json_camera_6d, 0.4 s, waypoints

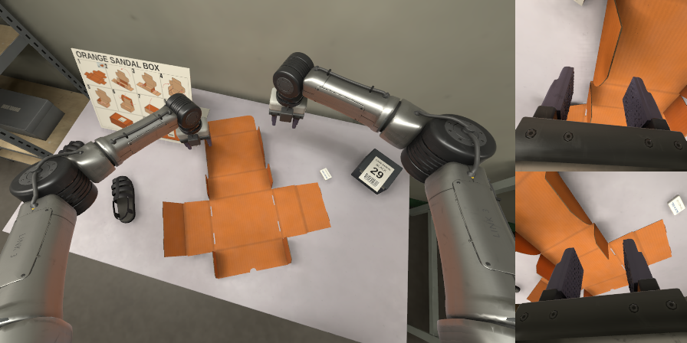R 82 -156 661, 0 36 93, 99 15 -6, 50. L -204 -104 768, 0 37 93, 98 -17 7, 60. Base. Head 0 69. Camera 804, 0 -36 -93
{"right": {"position": [0.082, -0.156, 0.661], "rotation": [0.164, -0.920, 0.356, 0.986, 0.153, -0.059], "gripper": 0.050}, "left": {"position": [-0.204, -0.104, 0.768], "rotation": [-0.182, -0.915, 0.361, 0.983, -0.169, 0.067], "gripper": 0.060}, "base": [0.000, 0.000, 0.000], "head": [0.000, 1.200]}

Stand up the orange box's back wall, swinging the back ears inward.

{"right": {"position": [0.082, -0.156, 0.661], "rotation": [0.164, -0.920, 0.356, 0.987, 0.153, -0.059], "gripper": 0.050}, "left": {"position": [-0.205, -0.089, 0.804], "rotation": [-0.181, -0.915, 0.361, 0.983, -0.169, 0.066], "gripper": 0.040}, "base": [0.000, 0.000, 0.000], "head": [-0.002, 1.199]}
